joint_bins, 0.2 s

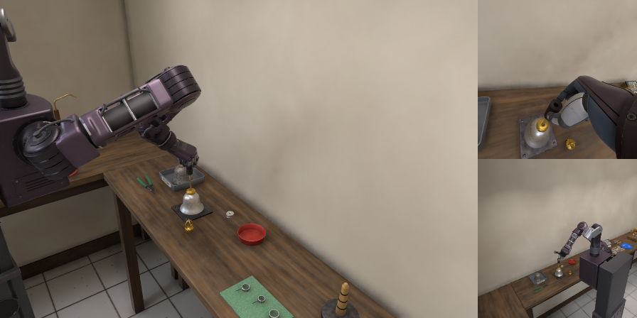R joints 115 19 -133 121 -123 74 -16, 493 -69 188, 25 22 -94, 67 -74 0, 8, tips 13 26 104, 13 54 105, 6 38 52, -8 35 47, -18 35 42. Torso joints 697. Base. Camera -146 -967 768, 62 64 -46, 72 -69 1

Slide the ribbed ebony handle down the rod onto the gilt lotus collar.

127 128 128 128 127 128 129 0 128 128 128 128 128 128 128 128 128 128 128 128 128 128 128 128 128 128 128
